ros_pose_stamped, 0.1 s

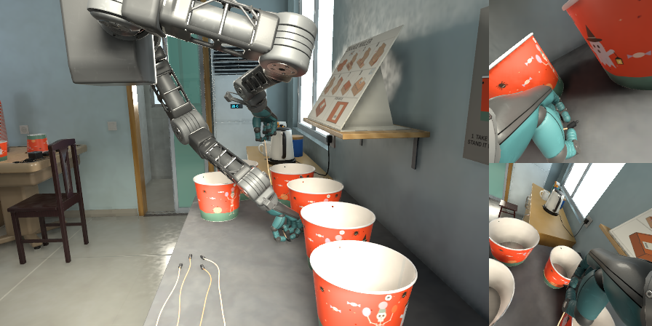R 420 131 276, 1 1 -100, 73 69 1, 0, tips 18 38 105, 19 54 107, 7 45 63, -10 43 56. L 441 -52 -5, 0 0 -100, -98 -21 0, 5, tips 18 -32 106, 18 -62 107, 6 -44 74, -10 -40 66. Base. Camera 113 -943 453, 21 95 -21, 97 -22 -2
right_pose: {position: {x: 0.4203, y: 0.1314, z: 0.2762}, orientation: {x: 0.395, y: 0.919, z: 0.006, w: 0.003}}
right_gripper: {position: 0.0000}
right_thumb: {thumb_x: 0.0182, thumb_y: 0.0379, thumb_z: 0.1054}
right_index: {index_x: 0.0191, index_y: 0.0544, index_z: 0.1068}
right_middle: {middle_x: 0.0067, middle_y: 0.0455, middle_z: 0.0628}
right_ring: {ring_x: -0.0101, ring_y: 0.0432, ring_z: 0.0560}
left_pose: {position: {x: 0.4407, y: -0.0520, z: -0.0046}, orientation: {x: -0.778, y: 0.628, z: 0.000, w: 0.001}}
left_gripper: {position: 0.0055}
left_thumb: {thumb_x: 0.0180, thumb_y: -0.0322, thumb_z: 0.1063}
left_index: {index_x: 0.0179, index_y: -0.0618, index_z: 0.1073}
left_middle: {middle_x: 0.0064, middle_y: -0.0436, middle_z: 0.0743}
left_ring: {ring_x: -0.0101, ring_y: -0.0403, ring_z: 0.0660}
base: {forward: 0.0000, left: 0.0000, turn_left: 0.000}

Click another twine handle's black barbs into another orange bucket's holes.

right_pose: {position: {x: 0.4202, y: 0.1315, z: 0.2763}, orientation: {x: 0.395, y: 0.919, z: 0.006, w: 0.002}}
right_thumb: {thumb_x: 0.0193, thumb_y: 0.0520, thumb_z: 0.0995}
right_index: {index_x: 0.0239, index_y: 0.0354, index_z: 0.0879}
right_middle: {middle_x: 0.0067, middle_y: 0.0455, middle_z: 0.0627}
right_ring: {ring_x: -0.0101, ring_y: 0.0432, ring_z: 0.0561}
left_pose: {position: {x: 0.4401, y: -0.0512, z: -0.0056}, orientation: {x: -0.778, y: 0.628, z: 0.002, w: 0.001}}
left_gripper: {position: 0.0062}
left_thumb: {thumb_x: 0.0170, thumb_y: -0.0322, thumb_z: 0.1063}
left_index: {index_x: 0.0169, index_y: -0.0638, index_z: 0.1093}
left_middle: {middle_x: 0.0064, middle_y: -0.0436, middle_z: 0.0744}
left_ring: {ring_x: -0.0101, ring_y: -0.0402, ring_z: 0.0666}
base: {forward: 0.0000, left: 0.0001, turn_left: 0.000}
